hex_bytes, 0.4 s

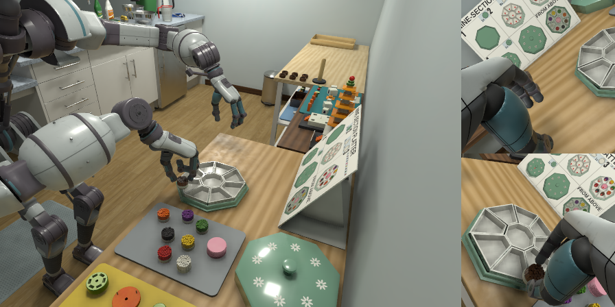R -123 554 704, 1 100 1, 99 -1 11, 17, tips 21 32 153, 23 83 155, 9 54 83. L 6 511 1013, 0 100 1, -84 -1 55, 59, tips 21 -18 153, 33 -98 154, 9 -98 154. Base. Camera 647, 3 55 84, 100 -5 0

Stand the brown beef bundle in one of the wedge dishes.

97A8F589F800800800FC88008008008008008008008008008008008008008008007F4800800800800800800800800800800800800
